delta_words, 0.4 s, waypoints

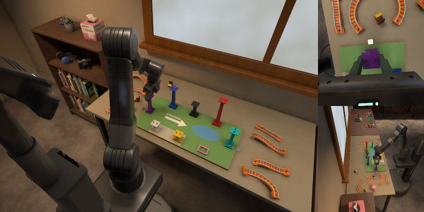R -78 774 881, -22 97 14, 53 0 85, 42. Base. Camera 1706, -2 70 72, 100 2 0

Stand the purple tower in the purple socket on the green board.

R left 1 down 17 near 1 tipaway 0 close 10 B500500500
